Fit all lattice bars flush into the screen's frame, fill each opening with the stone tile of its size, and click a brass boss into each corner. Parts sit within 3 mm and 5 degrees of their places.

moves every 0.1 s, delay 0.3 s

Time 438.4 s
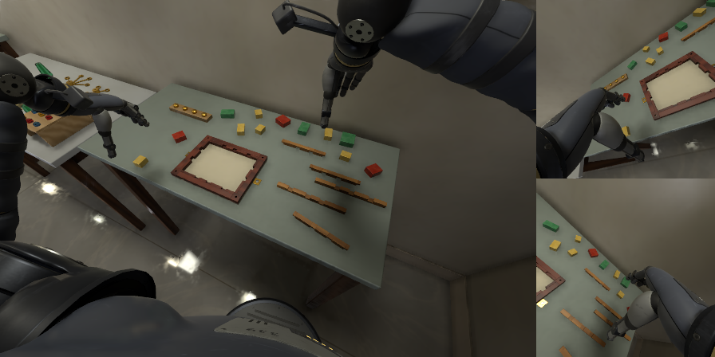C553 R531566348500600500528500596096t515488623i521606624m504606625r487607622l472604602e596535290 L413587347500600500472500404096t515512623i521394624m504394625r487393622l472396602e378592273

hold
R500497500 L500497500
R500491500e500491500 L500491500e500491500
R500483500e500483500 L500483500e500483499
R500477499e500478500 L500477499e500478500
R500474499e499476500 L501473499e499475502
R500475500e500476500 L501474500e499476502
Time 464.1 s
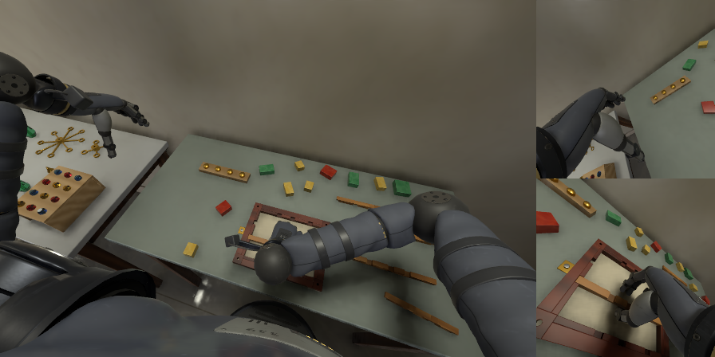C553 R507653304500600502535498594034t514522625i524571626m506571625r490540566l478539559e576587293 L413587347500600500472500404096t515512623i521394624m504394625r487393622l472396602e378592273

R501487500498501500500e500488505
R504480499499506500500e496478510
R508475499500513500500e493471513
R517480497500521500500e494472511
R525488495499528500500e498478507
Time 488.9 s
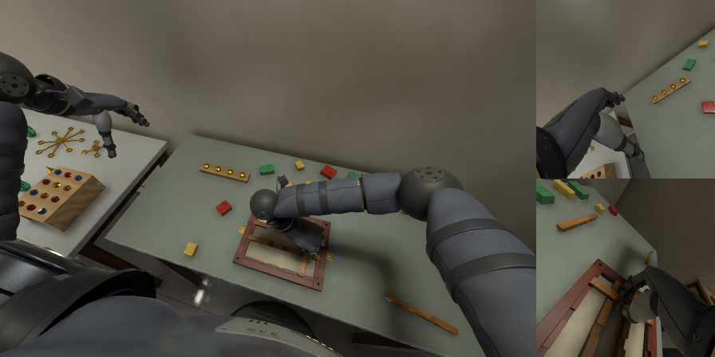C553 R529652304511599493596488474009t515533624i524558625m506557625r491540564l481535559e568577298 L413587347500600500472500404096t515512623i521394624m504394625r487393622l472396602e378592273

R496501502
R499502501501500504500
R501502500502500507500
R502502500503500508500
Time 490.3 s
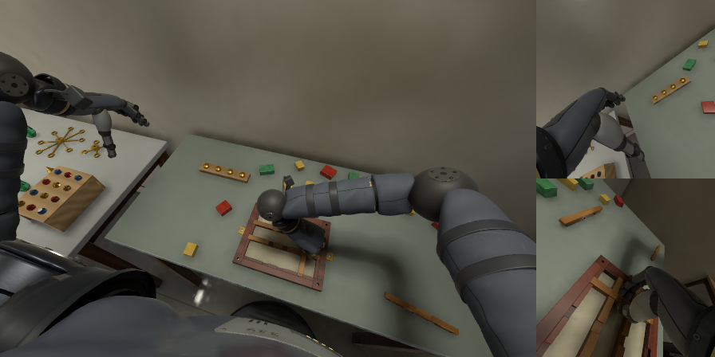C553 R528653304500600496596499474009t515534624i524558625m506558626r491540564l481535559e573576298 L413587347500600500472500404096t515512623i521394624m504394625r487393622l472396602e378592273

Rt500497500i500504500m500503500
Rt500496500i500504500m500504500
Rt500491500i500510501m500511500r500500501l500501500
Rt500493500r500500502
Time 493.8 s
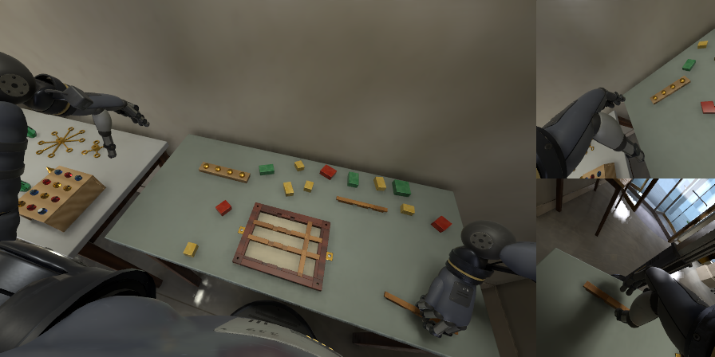C553 R597648261500600499453500412033t515523625i523571626m506571625r490540566l479539560e637560227 L413587347500600500472500404096t515512623i521394624m504394625r487393622l472396602e378592273

hold
hold
R499509500t500506500i500494500m500496501
R498516500
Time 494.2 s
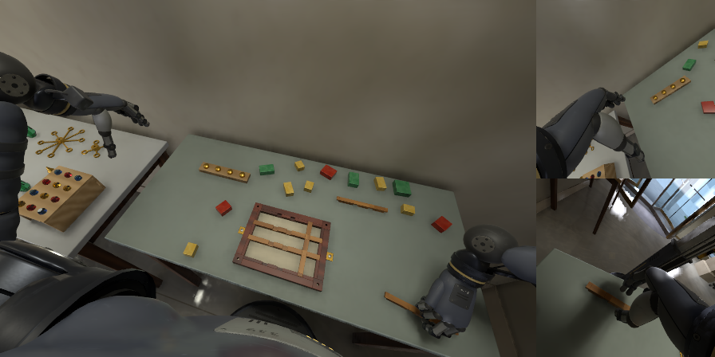C553 R597649261500600500452500412033t515523625i523571626m506571625r490540566l479539560e637560227 L413587347500600500472500404096t515512623i521394624m504394625r487393622l472396602e378592273

R498516499t500506500i500494500m500495500
R500511500t500505500i500494500m500494500
R500505500t500505500i500494500m500494500
R500501500t500505500i500494500m500494500
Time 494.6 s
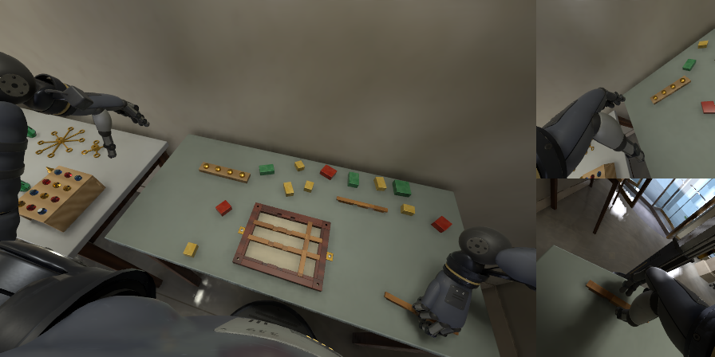C553 R597653261500600500453500412024t515528625i524565626m506568626r490540566l479539560e637562229 L413587347500600500472500404096t515512623i521394624m504394625r487393622l472396602e378592273

Rt500505500i500494500m500494500
Rt500501500i500498500m500494500
Rt500502499i500497499m500499499
Rt501511497i499494498m500496498r500500499l500500499
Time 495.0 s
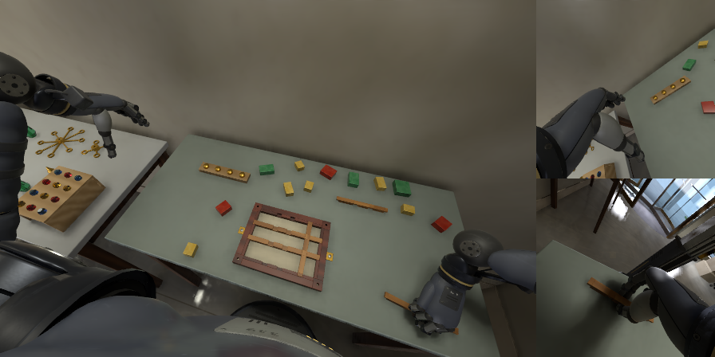C553 R597655261500600500453500412012t515533625i524559626m506561626r490540566l479539560e636562230 L413587347500600500472500404096t515512623i521394624m504394625r487393622l472396602e378592273

Rt502520494i498491497m499493496r500500497l501500497
Rt503524491i498489496m499490495
Rr500500497l501501497
Rt503523491i498487495m499489495r500500497l501500497
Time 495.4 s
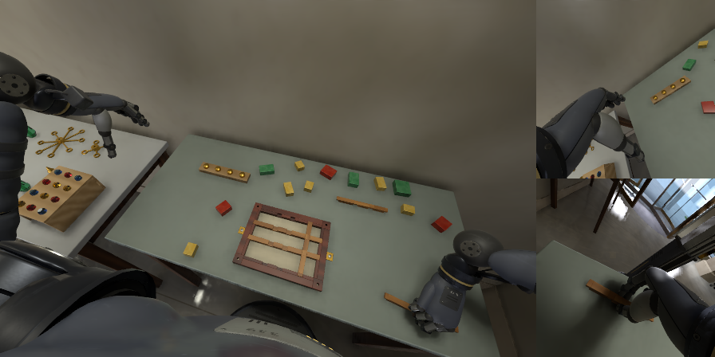C553 R597655261500600500453500412011t515532625i524558626m507559626r490540566l479539560e636562230 L413587347500600500472500404096t515512623i521394624m504394625r487393622l472396602e378592273

Rl502498500
Rl502498501
hold
Ri497489496l501499502
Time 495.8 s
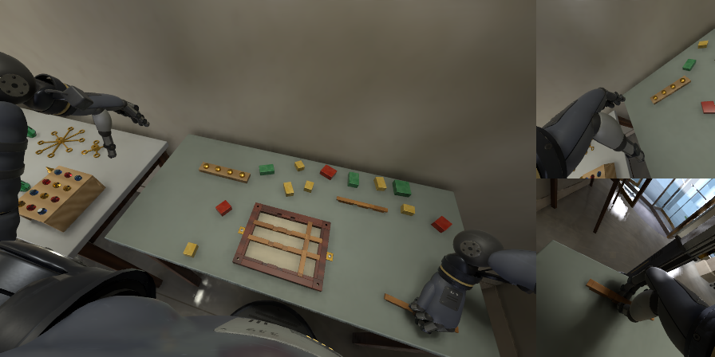C553 R597655261500600500453500412008t514535624i525557626m505559626r490540561l480538556e636562230 L413587347500600500472500404096t515512623i521394624m504394625r487393622l472396602e378592273

hold
hold
hold
hold
hold
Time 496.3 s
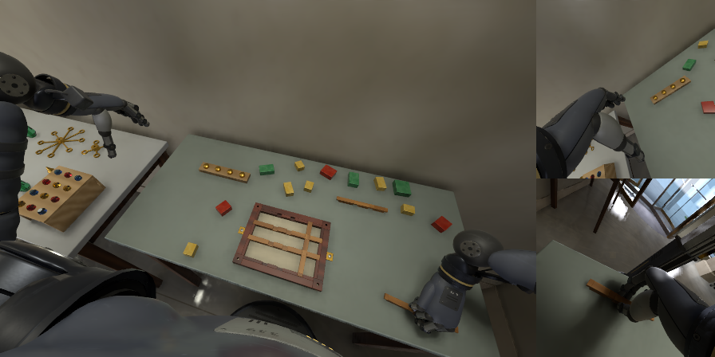C553 R597655261500600500453500412009t514535624i524558626m505559626r490540561l480537558e637562230 L413587347500600500472500404096t515512623i521394624m504394625r487393622l472396602e378592273

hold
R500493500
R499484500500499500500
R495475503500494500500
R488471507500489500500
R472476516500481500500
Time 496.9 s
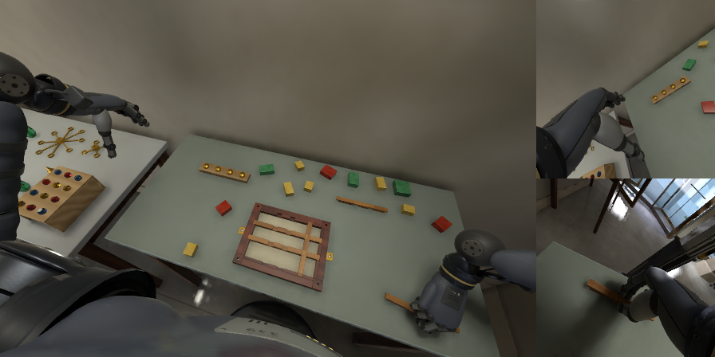C553 R596652261500600500453500412009t514535624i524558626m505559626r490540561l480537558e637561229 L413587347500600500472500404096t515512623i521394624m504394625r487393622l472396602e378592273

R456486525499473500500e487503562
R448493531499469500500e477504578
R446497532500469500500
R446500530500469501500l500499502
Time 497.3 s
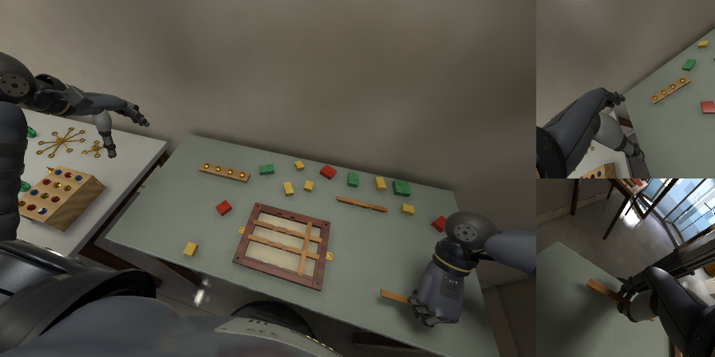C553 R585642268500600500479500402009t514535624i524558626m505559626r490540561l480537558e634560243 L413587348500600500472500404096t515512623i521394624m504394625r487393622l472396602e378592273

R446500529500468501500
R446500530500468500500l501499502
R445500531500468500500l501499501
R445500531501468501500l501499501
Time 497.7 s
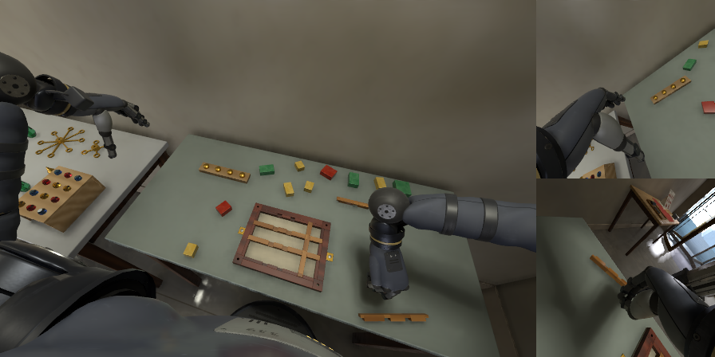C553 R562642281500600499526499404000t515546621i523553624m505552623r490540561l480536559e617564274 L413588347500600500472500404096t515512623i521394624m504394625r487393622l472396602e378592273

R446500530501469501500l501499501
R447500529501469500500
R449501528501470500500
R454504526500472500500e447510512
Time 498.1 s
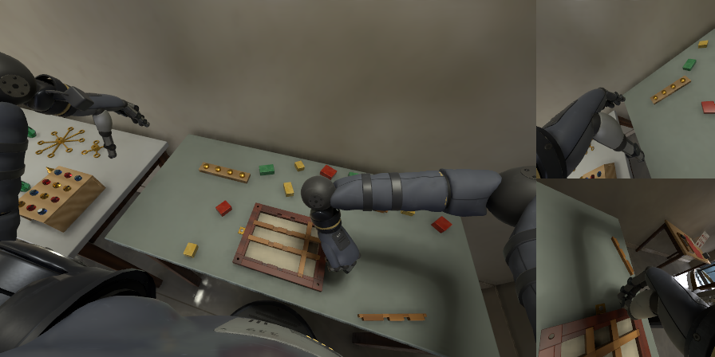C553 R538642294500600499568500426000t515547621i523553625m505552623r490540561l480535560e589567294 L413588347500600500472500404096t515512623i521394624m504394625r487393622l472396602e378592272

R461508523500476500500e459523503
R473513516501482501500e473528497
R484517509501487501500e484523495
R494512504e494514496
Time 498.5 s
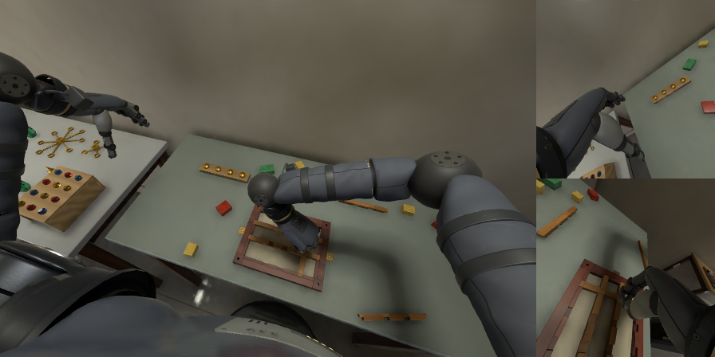C553 R518643305501600499592499460000t515547621i523553625m505552623r490540561l480534560e566572300 L413587347500600500472500404096t515512623i521394624m504394625r487393622l472396602e378592273

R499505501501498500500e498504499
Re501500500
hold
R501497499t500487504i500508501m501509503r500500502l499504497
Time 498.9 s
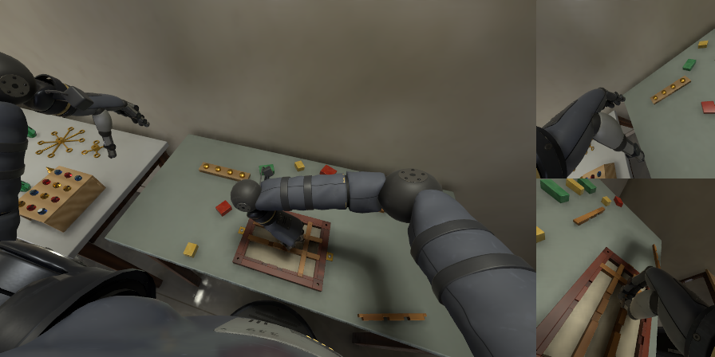C553 R513648308500600499596500472000t515547621i523553625m505552623r490540561l480534560e561578299 L413587347500600500472500404096t515512623i521394624m504394625r487393622l472396602e378592273

R501482499t500478504i502516501m501517503e505498500
R500466500t499471503i501522500m501525502l499503498e507487503
R500460500t499470501i500526500m501526500r500500502l500501501e505473507
R500459500t500477500i499522500m500521500r500500502e501462509
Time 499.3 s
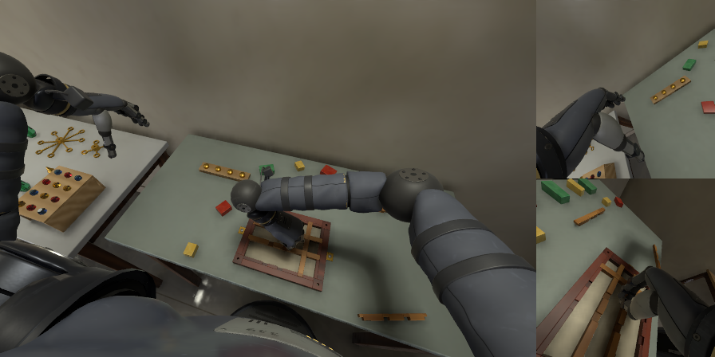C553 R514645308500600500596500472007t516537623i524560625m506559625r490540562l479537558e562578299 L413588347500600500472500404096t515512623i521394624m504394625r487393622l472396602e378592273

R500458500r500500502e503460507
R500461500r500500502l500501501e500463505
R501476499i500501500
hold
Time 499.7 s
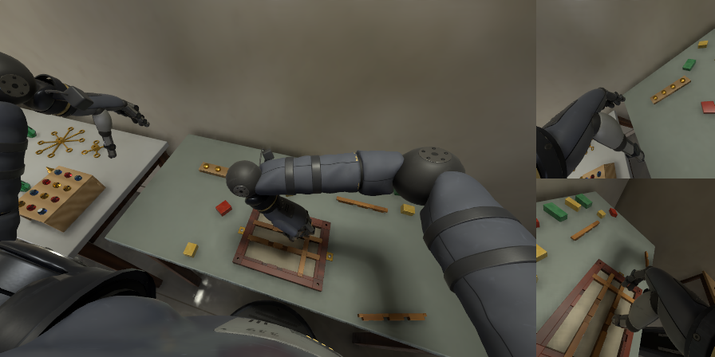C553 R514627308500600500596500472066t515507625i524588625m506587625r490540565l479538559e563563302 L413588347500600500472500404096t515512623i521394624m504394625r487393622l472396602e378592273

R500500500
hold
R500500500
hold
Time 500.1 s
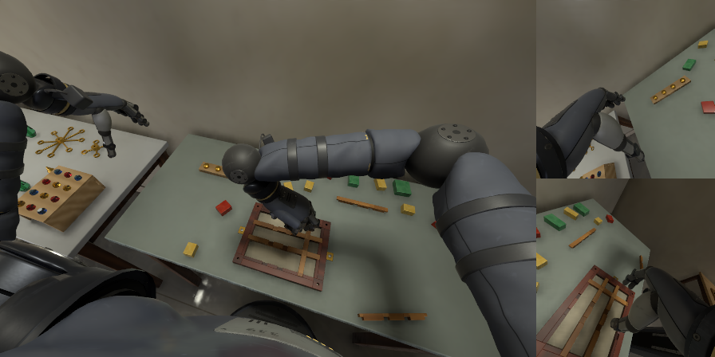C553 R514621308500600500596500471069t515505624i524589625m506589625r490540566l478539560e563557303 L413587347500600500472500404096t515512623i521394624m504394625r487393622l472396602e378592273

R505501496500503500500t500509500i500492500m500492500
R513503491500507500500t500512500i500488500m500488500
R523506484500512500500t500512500i500488500m500488500
R532508476500516500500t500510500i500488500m500488500e534493494
R541510470500521500500t500509500i500495500m500495500e541484491
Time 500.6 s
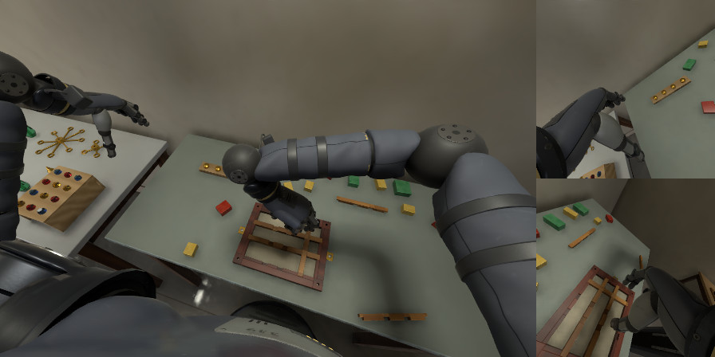C553 R515621307500600500595500469061t515509625i524584625m506584625r490540566l478539560e566558302 L413587347500600500472500404096t515512623i521394624m504394625r487393622l472396602e378592273

R547511466500524500500t500502500i500495500m500495500
R549512463499526500500t500503500
R550512462499527500500t500502499m500498499
R551512462499527500500t500510498i500495499m500495498r500501498l501500498
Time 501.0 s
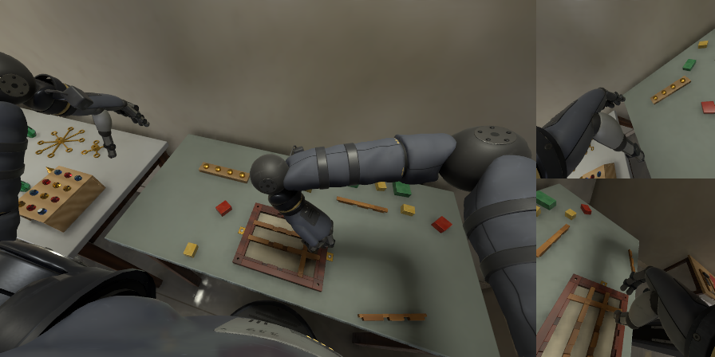C553 R530625296500600501583500445036t515521625i524572625m506572625r490540566l478539560e584556298 L413587347500600500472500404096t515512623i521394624m504394625r487393622l472396602e378592273

R551512462499526500500t500502500i500498500m500499500r500501500l501500500
R549513463500526500500t500507499i500496499m500497499r500501499l500500499
R548514463500526500500t500496501i500502500m500502501r500500501l500500501
R545515466499524500500e544498438
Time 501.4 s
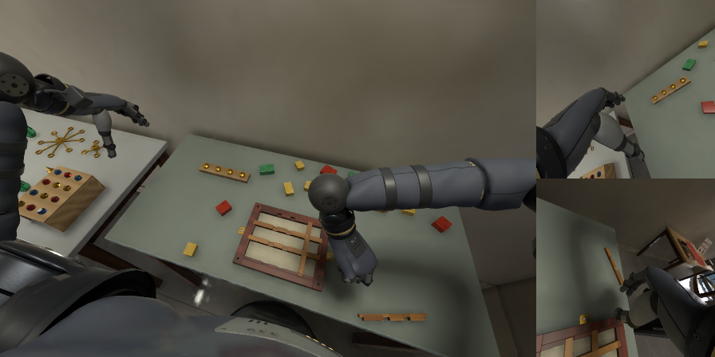C553 R552630280500600500555500417026t515527623i524568625m506568624r490540565l479539559e610559282 L413587347500600500472500404096t515512623i521394624m504394625r487393622l472396602e378592273

R540517471499522500500
R530520478500518499500
R519523486500515499500m500501500
R510522493500510500500
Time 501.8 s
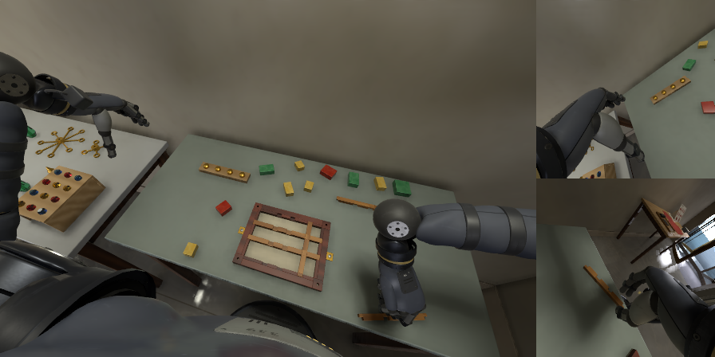C553 R572637265499600500521500402029t515525624i524569625m506569625r490540566l479539559e629559256 L413587347500600500472500404096t515512623i521394624m504394625r487393622l472396602e378593273

R504520498
R501514500
hold
R499501500
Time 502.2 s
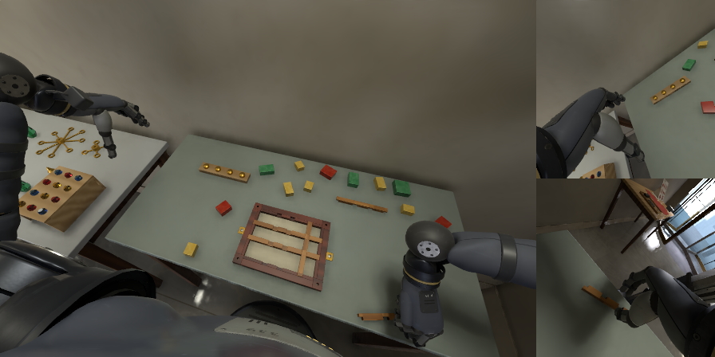C553 R579647259499600500502500400031t515524624i524569625m506570625r490540566l479539560e633563247 L413588347500600500472500404096t515512623i521394624m504394625r487393622l472396602e378593273

hold
hold
R500503500500501499500
R501506500
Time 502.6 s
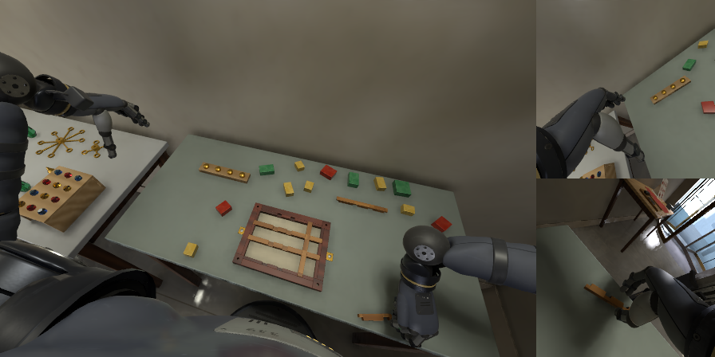C553 R579649259499600500502500400031t515524624i524569625m506570625r490540566l479539560e632563248 L413588347500600500472500404096t515512623i521394624m504394625r487393622l472396602e378593273

R501507500
R500507500
R500507500
R500507500
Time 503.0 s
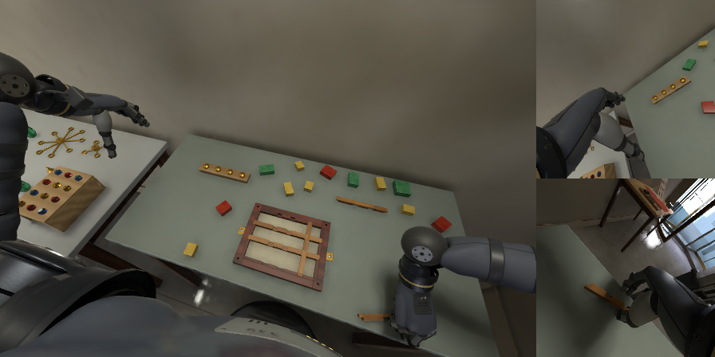C553 R579651259500600500501500400031t515524624i524569625m506570625r490540566l479539560e632564248 L413588347500600500472500404096t515512623i521394624m504394625r487393622l472396602e378593273

R500506500
R500506500
R500504500
hold
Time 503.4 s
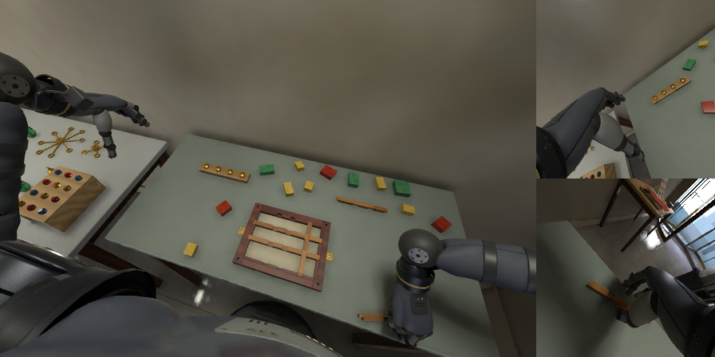C553 R579654259500600500501500400031t515524624i524569625m506570625r490540566l479539560e631566249 L413588347500600500472500404096t515512623i521394624m504394625r487393622l472396602e378593273

hold
Rt500504500i500497500m500496500
Rt500505500m500495500
Rt500505500i500496500
Rt500505500i500496500m500495500
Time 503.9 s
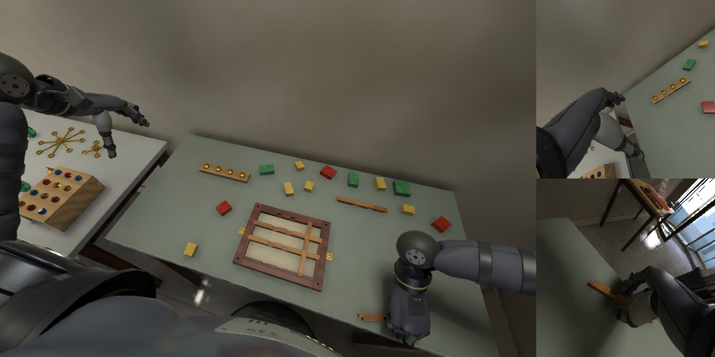C553 R579655259500600500501500400031t515524624i524569625m506570625r490540566l479539560e631567249 L413588347500600500472500404096t515512623i521394624m504394625r487393622l472396602e378593273

Rt500504500m500495500
Rt500504500i500496500m500495500
Rt500504500i500496500m500495500
Rt499504500i500496500m500495500
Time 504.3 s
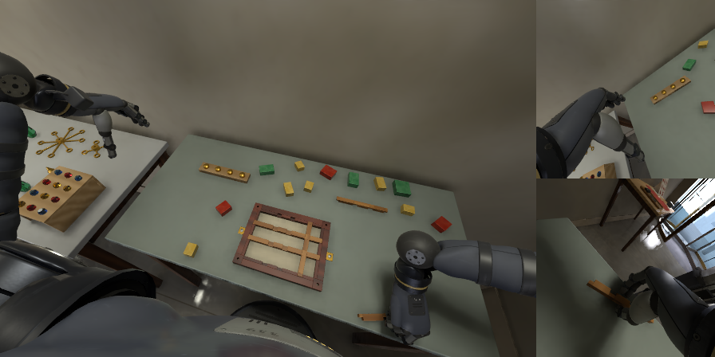C553 R579655259500600500501500400019t515530624i524564625m506564625r490540566l479539560e631566249 L413588347500600500472500404096t515512623i521394624m504394625r487393622l472396602e378593273

Rt499500500i500496500m500499500
Ri500496501m500501500
Rt500506499i500499500m500497499
Rt501515495i499496498m500493497r500500498l500500498
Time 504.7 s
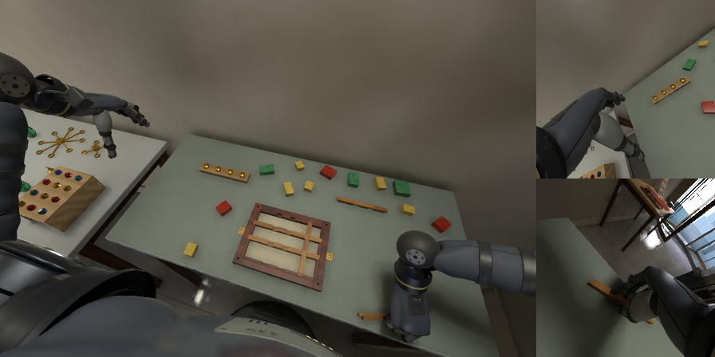C553 R579655259500600500501500400012t515533625i524560625m506559626r490540566l479539560e631566249 L413588347500600500472500404096t515512623i521394624m504394625r487393622l472396602e378593273

Rt503522492i498493496m500489495r500500497l501500497
Rt503522492i498491496m499489495
Ri498490496r500500497l501501497
Rr500500497
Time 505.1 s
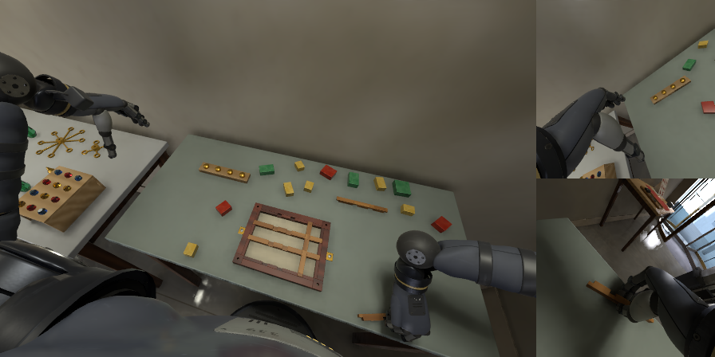C553 R579655259500600500501500400010t515534624i524559625m506559626r490540565l479539559e631566249 L413588347500600500472500404096t515512623i521394624m504394625r487393622l472396602e378593273

Rt502520492l500500498
Rm500489495r500500497l500500498
hold
Rr500501497l500501498
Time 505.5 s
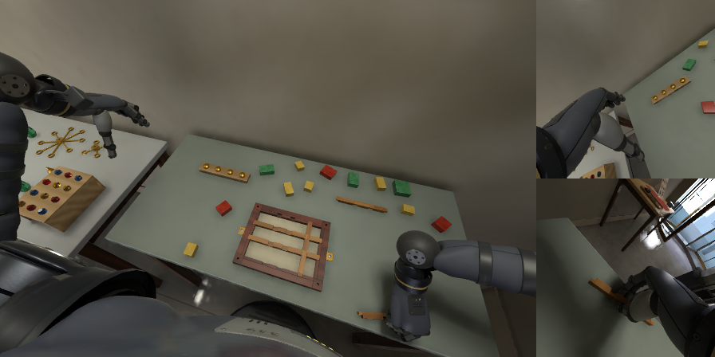C553 R579655259500600500501500400009t516535624i523559625m506558625r490540561l479540555e631566249 L413588347500600500472500404096t515512623i521394624m504394625r487393622l472396602e378593273

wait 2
Rt501520493r499501499l500501499
hold
R500499500
R500497500r500501499l500501499
R500493500
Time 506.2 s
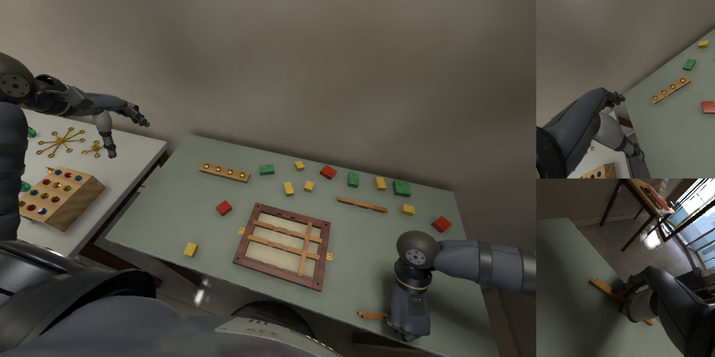C553 R579655259500600500501500400009t516535624i523559625m506558625r490541557l478541552e631566249 L413588347500600500472500404096t515512623i521394624m504394625r487393622l472396602e378593273

R500484500
R500477500
R500475500499500500500
R500478499
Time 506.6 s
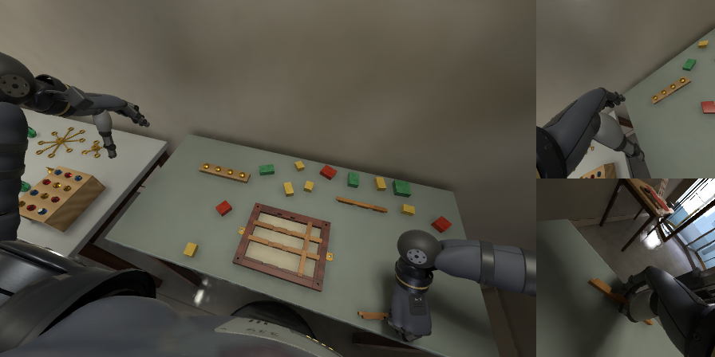C553 R579653259500600500501500400009t516535624i523559625m506558625r490542556l478542551e632565248 L413588347500600500472500404096t515512623i521394624m504394625r487393622l472396602e378593273

R500487500
hold
hold
R500500500
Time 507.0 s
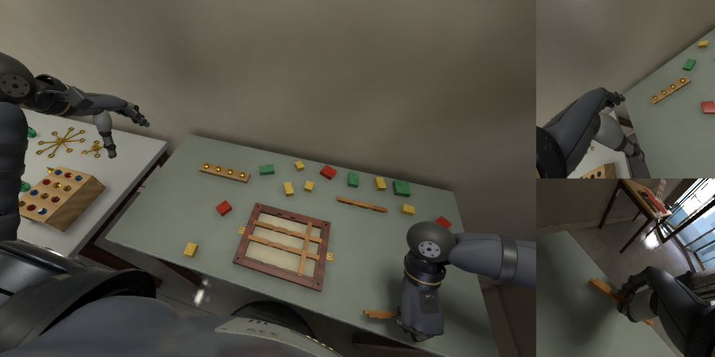C553 R579643259500600500501500400009t515535624i523559625m506558625r490542556l478542551e633561246 L413588347500600500472500404096t515512623i521394624m504394625r487393622l472396602e378593273

hold
Lr500502500
Li501500500m501500500r500520501l501508504
Li502500500r501551487l503537506
Li502500500m502500500r502562458l507561486
Lr502542447l506553460
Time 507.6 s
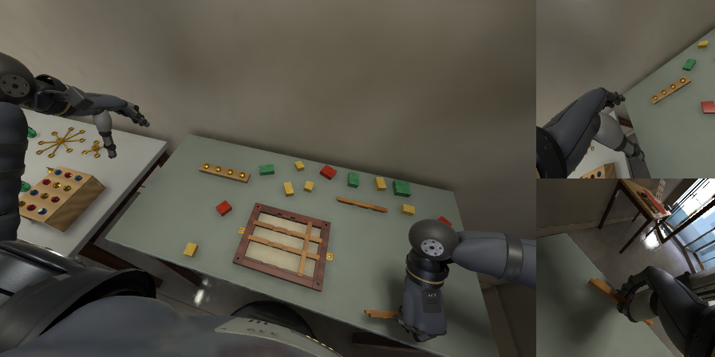C553 R579643259500600499501499400009t515535624i523559625m506558625r490542556l478542551e633561246 L413588347500600500472500404096t515512623i521394624m504394625r487395622l472396602e378593273

Lr502516462l505527456
Lr501502486l501504474
Lr500500498l500500491
R500498500500499500500 Lr500500498
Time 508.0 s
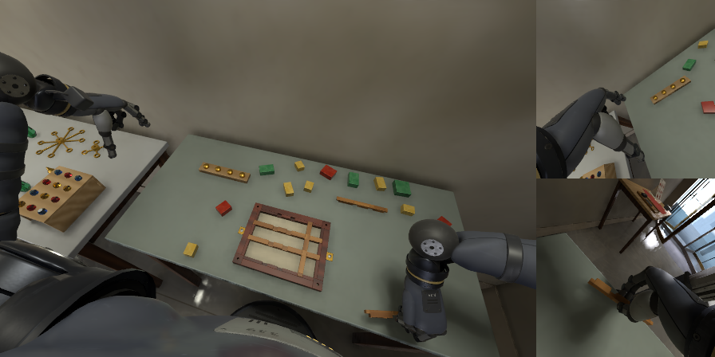C553 R579643259500600499501499400009t515535624i523559625m506558625r490542556l478542551e633561246 L413588347500600500472500404096t515512623i523394624m506394625r489460576l479461579e378593273

R496492504500495500500e498495509 Ll500500498
R491485510500491500500e495491519 Lr500500498l500500498
R482482519500486500500 Lr500500498
R474482528500481500500 Ll500500498
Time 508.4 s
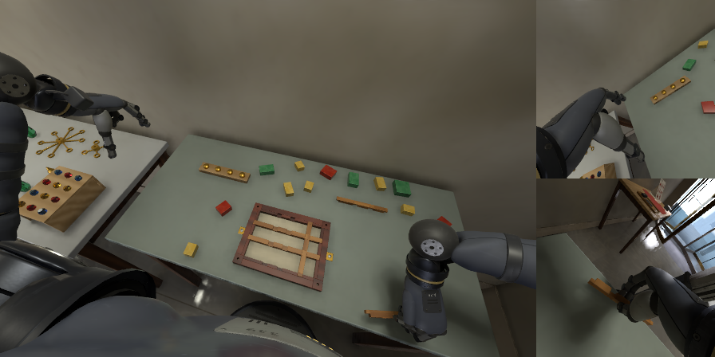C553 R579642259500600499502499400009t516535624i523559625m506558625r490542556l478542551e633560247 L413588347500600500472500404096t515512623i523394624m506394625r490460569l479462563e378593273

R467484536500477500500 Lr500499499
R463485541500475500500
R460486543500474500500
R459486543500473500500e449486552
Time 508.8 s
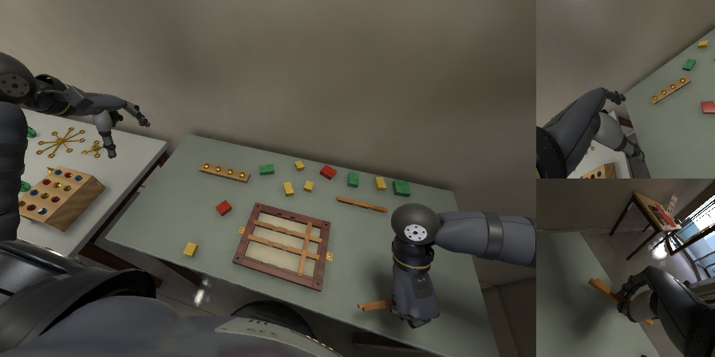C553 R570635269500600499526499403009t516535624i523559625m506558625r490542556l478542551e623558266 L413587347500600500472500404096t515512623i523394624m506394625r490461567l479461561e378592273

R459486542500473500500e444476546 Le500500500
R460486542500473500500e441468539
R461487542500474501500e445474529
R462487541501475501500
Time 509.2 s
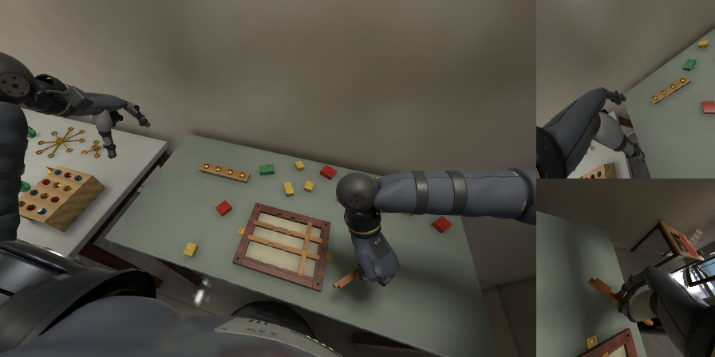C553 R553629287501600499562499421009t515535624i523559625m506558625r490542556l478542551e601553289 L413588347500600500472500404096t515512623i523394624m506394625r490460566l478461560e378593273

R466488537501477500500
R470489532501479500500
R476492526500483501500
R482494520501487502500
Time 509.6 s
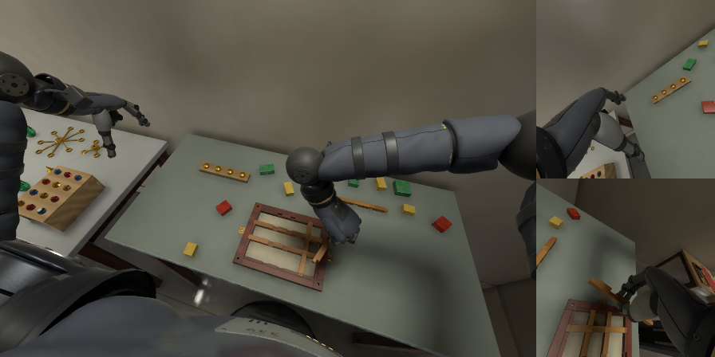C553 R536622305501600499587499450009t515535624i523559625m506558625r490542556l478542551e580544299 L413587347500600500472500404096t515512623i523394624m506394625r490460566l478461560e378592273

R492498511504493510500
R500501503507498519500
R505503498507500524500
R506504497507500525500
